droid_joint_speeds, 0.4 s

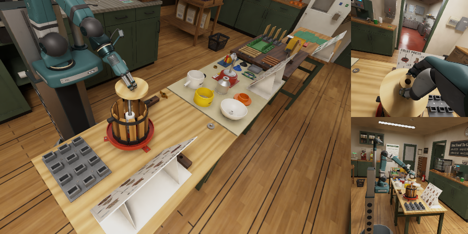R joints -8 -5 129 11 39, 526 96 1127, 18 41 -90, 92 -38 1, 34, tips 16 21 124, 21 70 125, 4 70 125. Torso joints 649. Base. Camera 1031 -295 1585, -38 59 -71, 75 65 13

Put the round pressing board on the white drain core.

[0.06, 0.00, 0.07, -0.07, 0.00, 0.80, 0.000, 0.000, 0.000, 0.000, 0.000, 0.000, 0.000, 0.000, 0.000, 0.000, 0.000, 0.000, 0.000]
